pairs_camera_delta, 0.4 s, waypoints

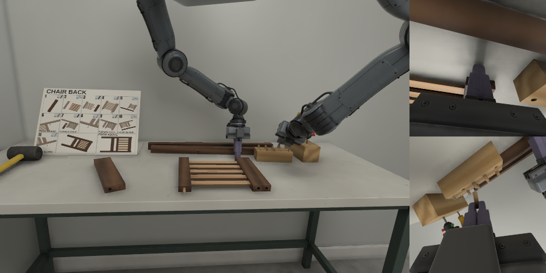R 306 13 957, -4 26 97, -91 -41 7, 6. L 140 82 1026, -1 100 -1, 99 1 10, 0. Base. Camera 349, 4 -97 -25

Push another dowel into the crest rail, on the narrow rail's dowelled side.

R: position x=-27 y=+21 z=-52 rotation rx=-9.1 ry=+10.8 rz=+28.9 grip=-6 | L: position x=+0 y=+0 z=+0 | base forward=+0 left=+0 turn_left=+0.0
